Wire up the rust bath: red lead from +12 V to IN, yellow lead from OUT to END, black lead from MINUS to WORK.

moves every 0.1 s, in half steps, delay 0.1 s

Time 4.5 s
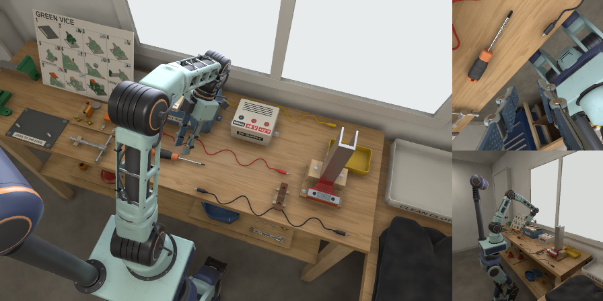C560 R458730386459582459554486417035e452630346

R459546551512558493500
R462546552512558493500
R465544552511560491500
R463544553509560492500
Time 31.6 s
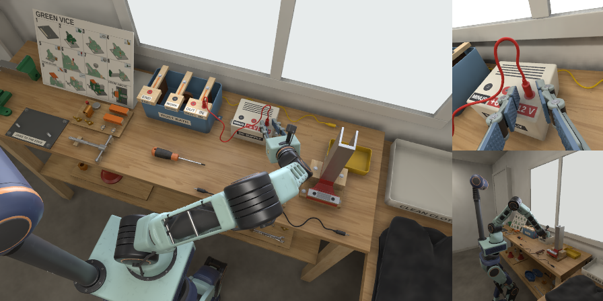C560 R531744412482544588598501519031e506648305

R516484459491494492500
R521488457485488484500
R525492464477480475500
R531498478469476466500
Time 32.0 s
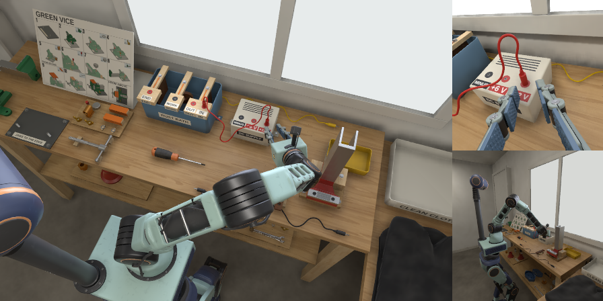C560 R536741402481556581596492528031e499641306

R533504493467474463503
R538506505464474459503
R540506514466474458500
R539506522466474458500
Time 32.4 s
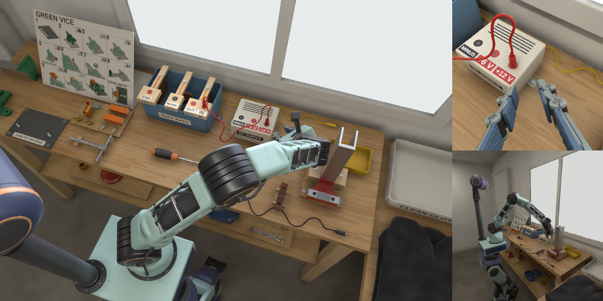C560 R542742402485576563585477547034e495638314

R542508530467474457500
R548510536466474455500
R549514535469476456500
R552516538469474456500
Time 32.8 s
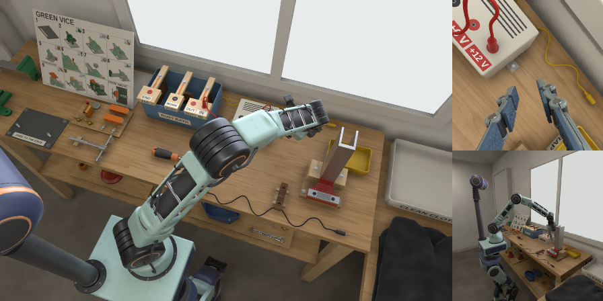C560 R554744409505592538561467572034e490639332

R555518535469474456500
R556518534471474454500
R557522528471474454500
R558524527471474454500
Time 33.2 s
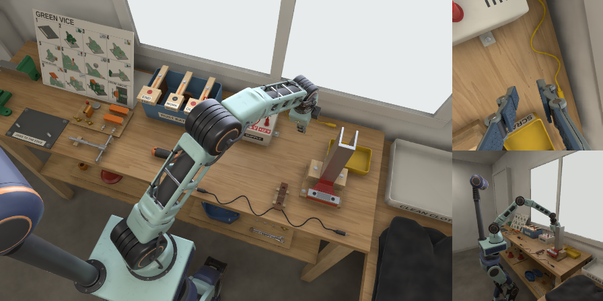C560 R564747415526594522538469587034e487644344

R558524527472474456500
R560524529469472456500
R556522527470472457500
R547520526474476462500
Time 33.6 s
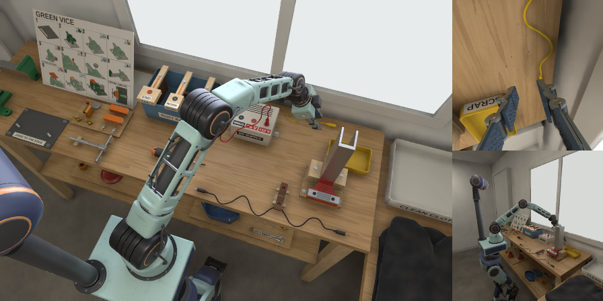C560 R577751422553585510510482598034e483652359

R538516521478482469500
R525512515485486479500
R515508509491492489500
R506504501495496494500
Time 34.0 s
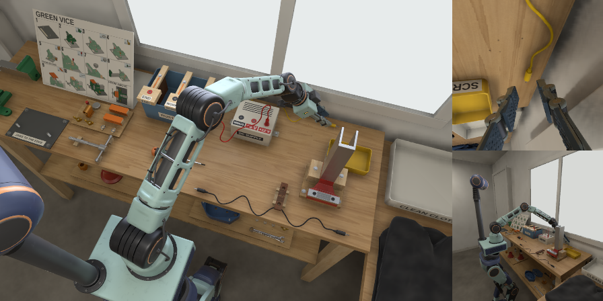C560 R584754426567574506495496600034e479662369

hold
hold
R500500500
R503502500500502500500
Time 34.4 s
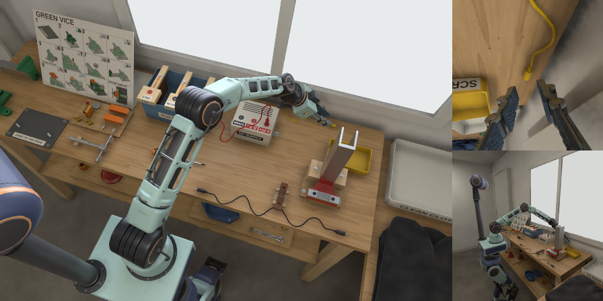C560 R585754426568573506494498600034e478663370

R508510504498504501500
R517522505498504501500
R523532507497504500500
R523536507497504500500
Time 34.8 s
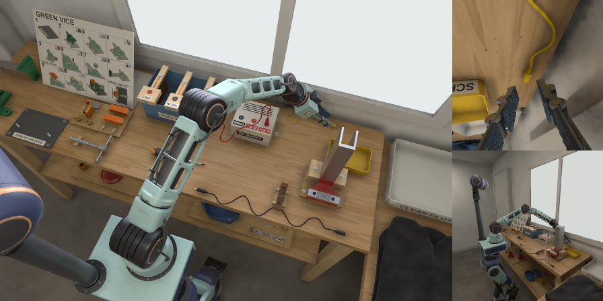C560 R587757427568573504496499600034e480666371

R517530505
R510518502500502500500
R504508502
R501502502
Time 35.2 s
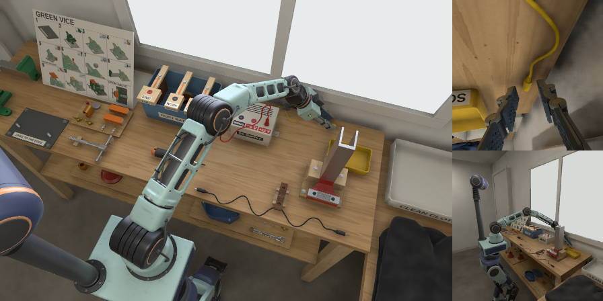C560 R590763428568573501499500600034e484674373

hold
hold
R500502500
R502506499
R504510499
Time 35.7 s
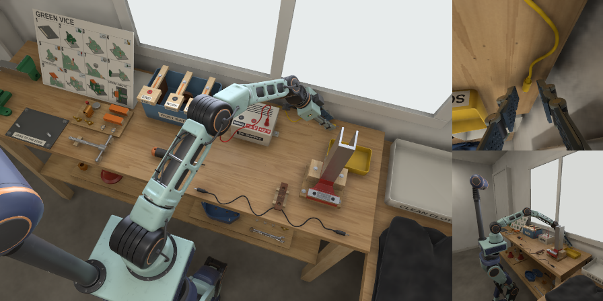C560 R590763428568573501499500600034e484675373

R506510501
R504510502
R503510500
R500500500
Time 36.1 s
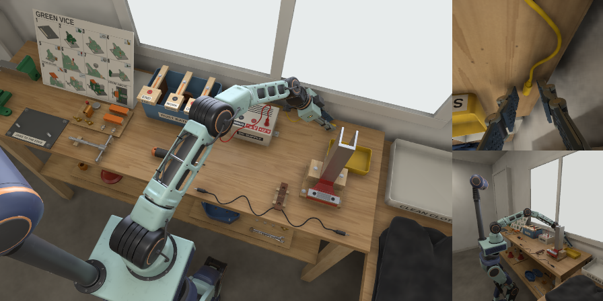C560 R591765428568573501499500600034e485676374

hold
hold
hold
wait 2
R500500500500500500466
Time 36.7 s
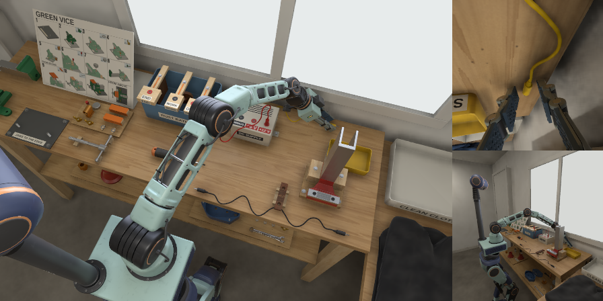C560 R591765428568573501499500600034e485676374

hold
hold
hold
hold
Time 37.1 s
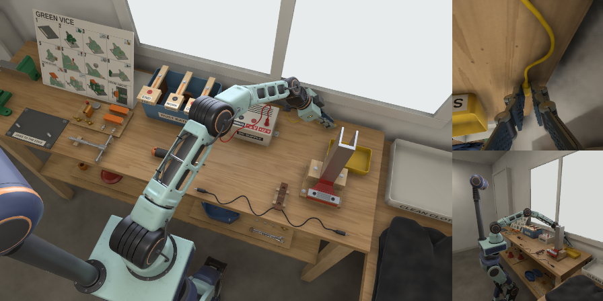C560 R591765428568573501499500600012e485676374

hold
hold
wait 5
R500490500
R502478499
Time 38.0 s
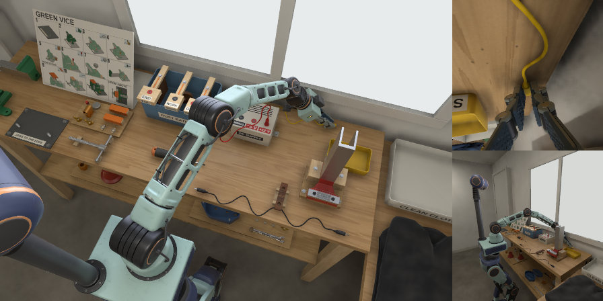C560 R591765428568573501499500600011e485676374

R506456492504502499500
R513436484507504499500
R518412478510506497500
R523400474513510497500
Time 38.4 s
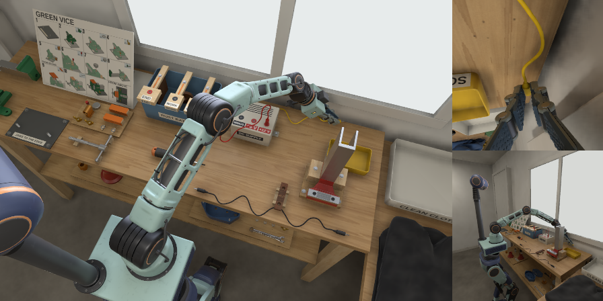C560 R593753426569573503500496600011e484670371

R526390471516512495500
R526388471516514495500
R521386475518514493500
R519386479519516492500
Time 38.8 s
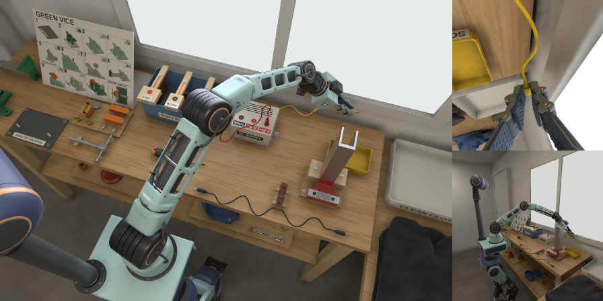C560 R598730420572569505509484598011e483658364

R515384480521520491500
R510384481521520491500
R502382483522522489500
R496382485523524487500
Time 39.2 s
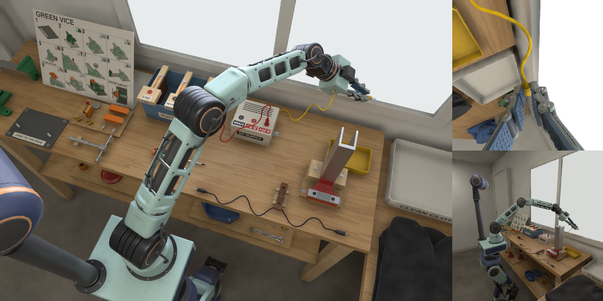C560 R601704415577564505521467592011e479649358

R487386485524528485500
R480386482526530484500
R468388480527532483500
R460396476529534482500e444482507
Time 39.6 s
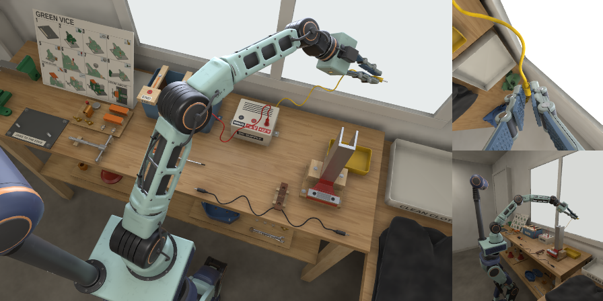C560 R597679412584554500534448578011e472643356

R457410476526534481500e444486510
R455426477522530482500
R466450481515522487500
R477470488509514492500
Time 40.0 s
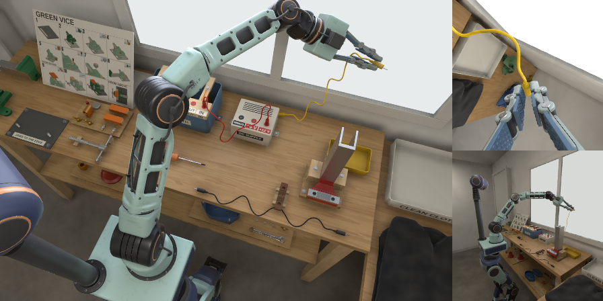C560 R588661407589544489541430558011e460639357

R491488495505508496500
R499498498
hold
hold
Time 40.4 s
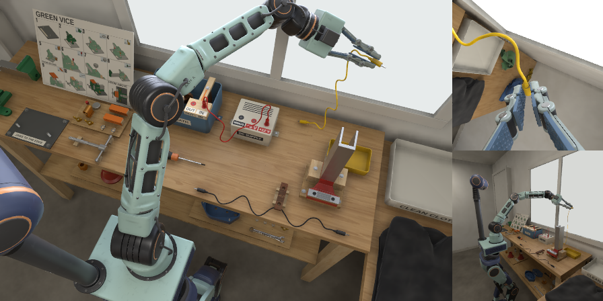C560 R586658405590542486542427553011e458638357

hold
hold
hold
hold
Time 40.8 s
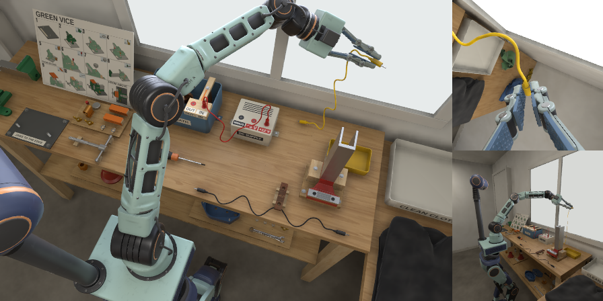C560 R586658405590542486542427553011e458638357

hold
R488500494503502503500
R472502484507506505500
R449502469512512508500
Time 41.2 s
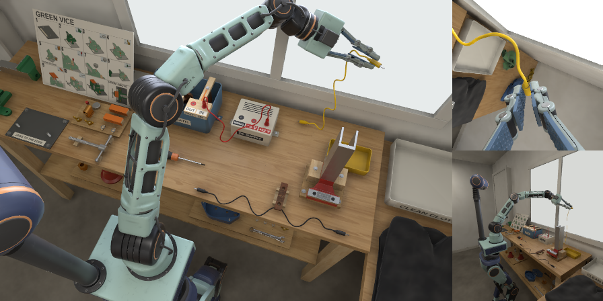C560 R584658405589543486544427552011e457638357

R433504456514516511500
R418506443518520516500
R406510432521524519500
R401512426524528519500
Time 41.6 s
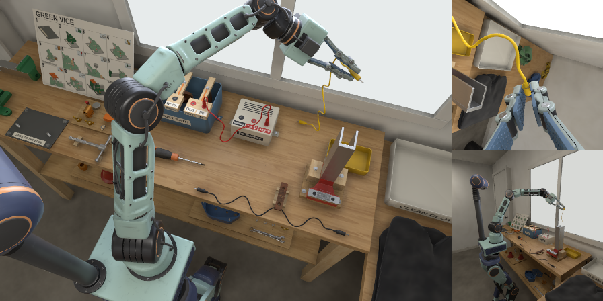C560 R566660392582555481558425533011e446628344

R404512426522528518500
R404514426522528518500
R403516429522526518500
R401518429523528515500
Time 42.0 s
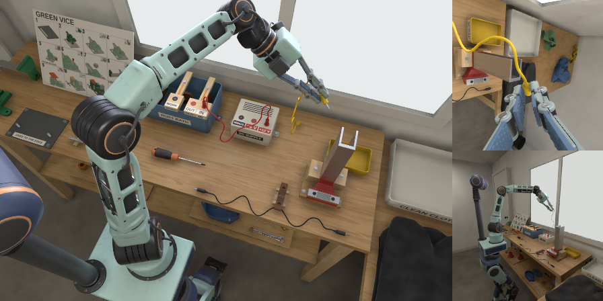C560 R545663377570567478570429508011e441620324

R399518433521530514500
R395520444523530512500
R390522453523530509500
R387522466525530505500
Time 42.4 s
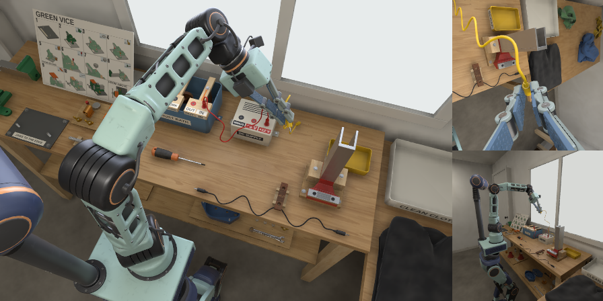C560 R526666366562575477574435484011e444617305

R384524481528530503500
R383528500528530500500
R389530519526528497500e506504485
R392534539528526493500
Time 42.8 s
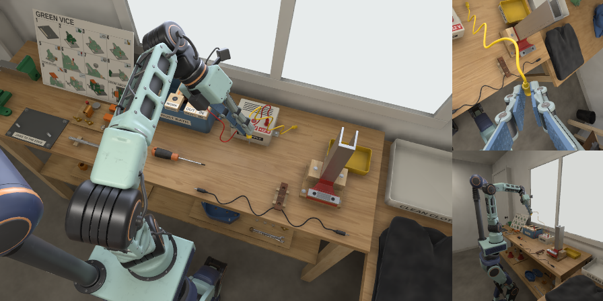C560 R501672363557580481568441456011e449619290

R399536554529524492500
R408540565529522492500
R417542575529518492500
R426546584529516492500
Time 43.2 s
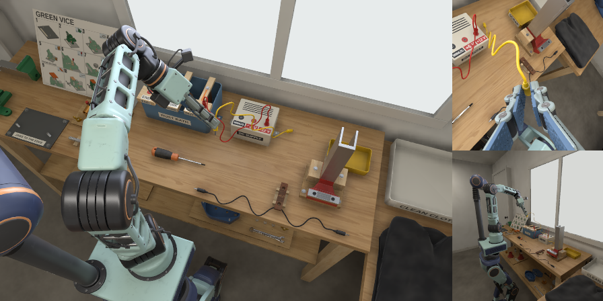C560 R479682378561578489553449432011e444618298

R436546589530514489500
R443552595531514490500
R450556600531514490500
R460558597531512493500
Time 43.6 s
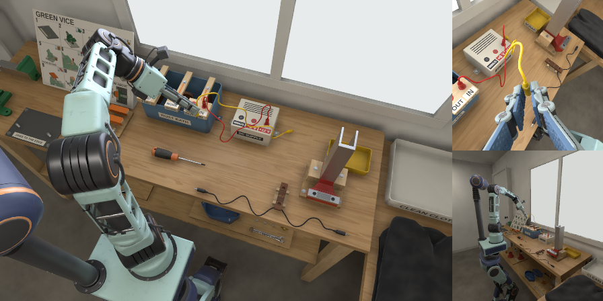C560 R467691395566575497542460418011e437618310

R466562600531510493500
R474562598530508496500
R482566598530508496500e451528576
R490564589529508497500
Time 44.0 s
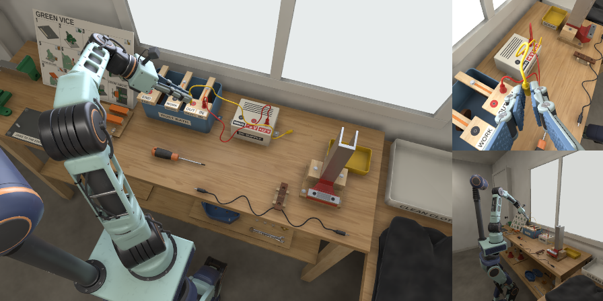C560 R460707418570571507531479407011e425623333

R494556575524506498500
R499538552517504499500
R501524533513502500500
R501510517
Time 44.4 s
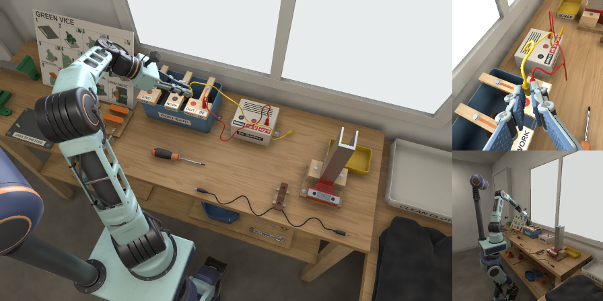C560 R459715430572568513527490404011e420628342

hold
hold
hold
hold
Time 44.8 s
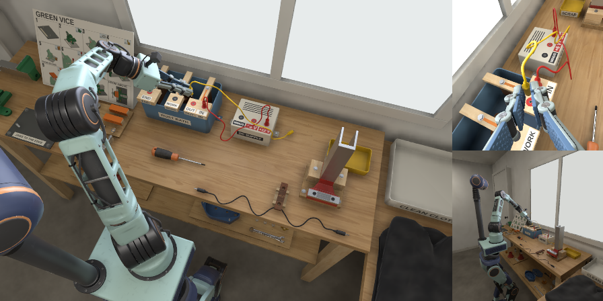C560 R459716431572568515527492404011e419629343

hold
hold
hold
hold
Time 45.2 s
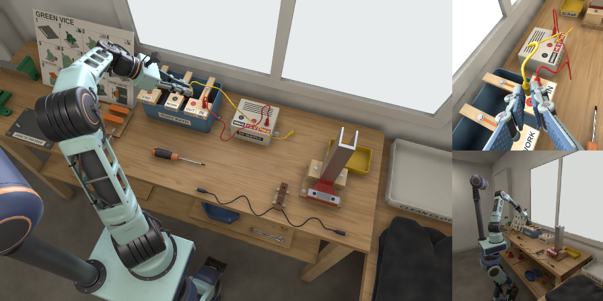C560 R459716431572568515527492404011e419629343

hold
hold
hold
hold
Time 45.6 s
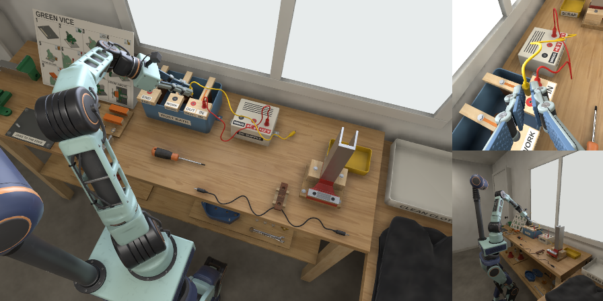C560 R459716431572568514527492404011e419629343

hold
hold
R500508500
R502518499
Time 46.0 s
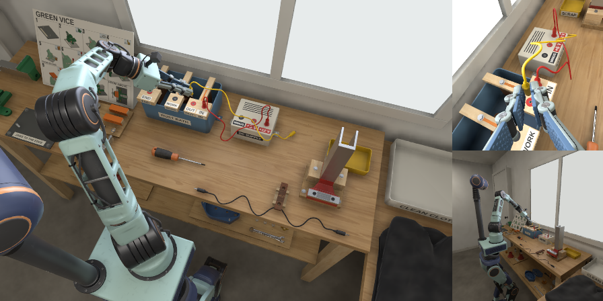C560 R459716431572568515527492404011e419629343

R503530500
R501536502
R501532502
R501524502
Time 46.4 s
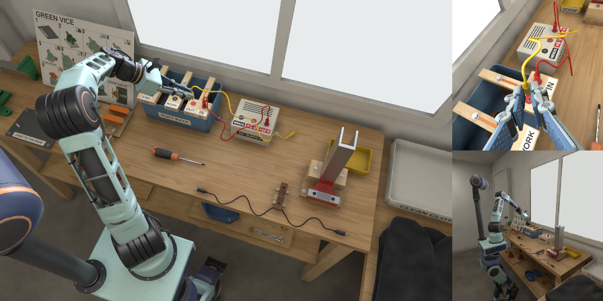C560 R460724431572568514527492404011e417631346

R500512500
hold
hold
hold
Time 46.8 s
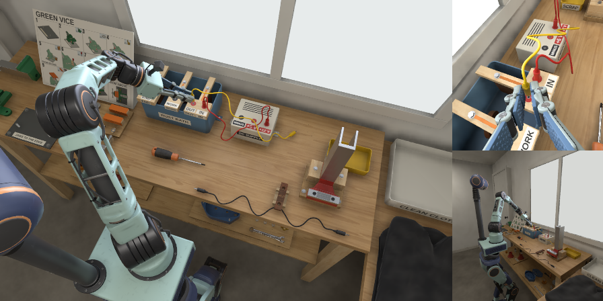C560 R460725431572568515527492404011e417631346

hold
R500504503
R500508503
R500510503
R498512501
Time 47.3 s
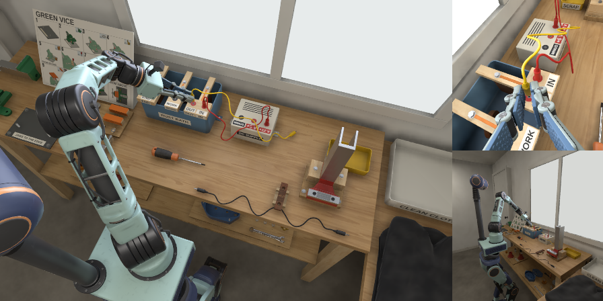C560 R460726431572568514527492404011e417632347

R500512500
R500512500
R500512500
R500514500
